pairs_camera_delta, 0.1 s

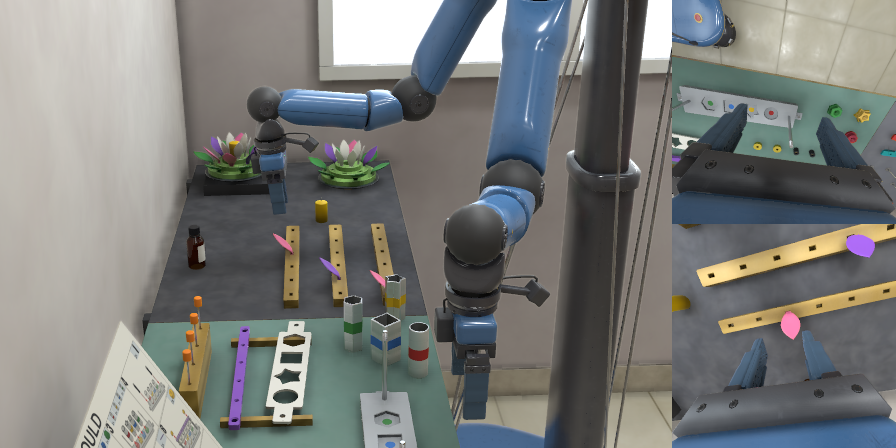R -122 -45 2032, 12 91 40, 0 41 -91, 49. L 176 217 1243, 1 92 40, 2 40 -92, 94. Base. Camera 1729, -1 -92 -40

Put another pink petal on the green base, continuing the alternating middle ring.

R: position x=-2 y=+32 z=+1 rotation rx=-0.7 ry=-1.7 rz=-1.0 | L: position x=+0 y=-1 z=+0 | base forward=+0 left=+0 turn_left=+0.0
